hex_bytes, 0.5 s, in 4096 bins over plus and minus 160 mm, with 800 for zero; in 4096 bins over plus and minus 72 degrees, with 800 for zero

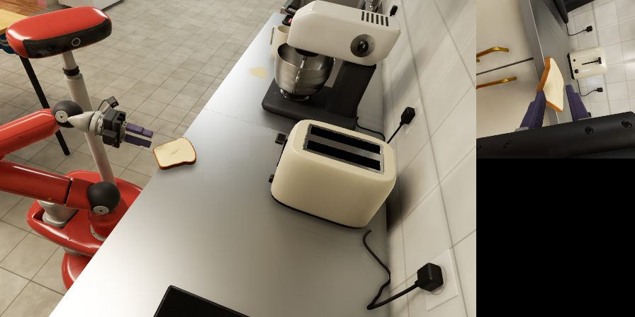R -202 604 631, 97 24 -9, 23 -97 -8, 35. Camera 1538, 8 72 69, 99 -11 0

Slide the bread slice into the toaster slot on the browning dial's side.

7FE6AB7D36DF89579BAF2
